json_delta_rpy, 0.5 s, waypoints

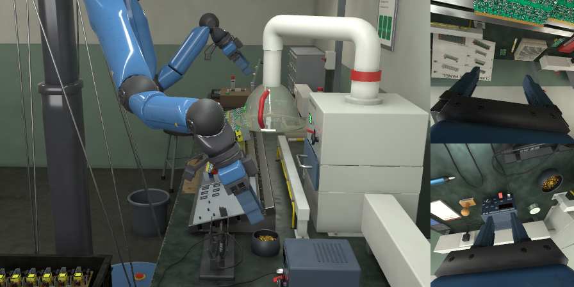R 500 -688 180, 46 0 -89, 0 100 0, 36. L 502 323 341, 64 16 -75, -6 99 16, 94. Base. Camera 452 -1659 608, -3 96 -28, 100 4 0

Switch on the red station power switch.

{"right": {"position": {"x": 0.3, "y": -0.3, "z": -112.7}}, "left": {"position": {"x": 0.1, "y": -0.1, "z": -112.6}}, "base": {"forward": 0.1, "left": 0.1, "turn_left": 0.0}}
